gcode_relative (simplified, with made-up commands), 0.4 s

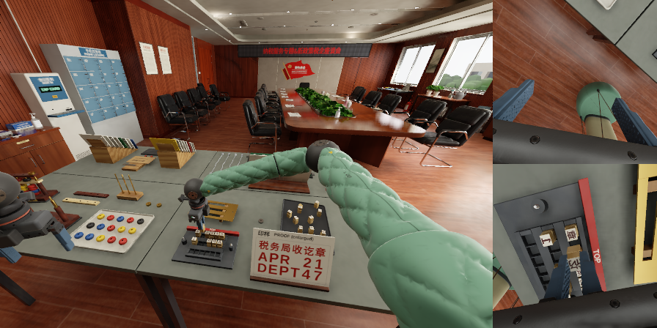R 746 18 100, 0 0 -100, 91 -41 0, 15. L 594 432 293, 0 0 -100, 0 -100 0, 110. Camera 151 -21 734, 84 -25 -48, -28 -96 1

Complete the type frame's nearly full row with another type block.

T1 G91 G1 X1.8 Y0.6 Z-36.8 A0.0 B0.0 C0.0 S0.1
T2 G91 G1 X0.4 Y0.1 Z-0.2
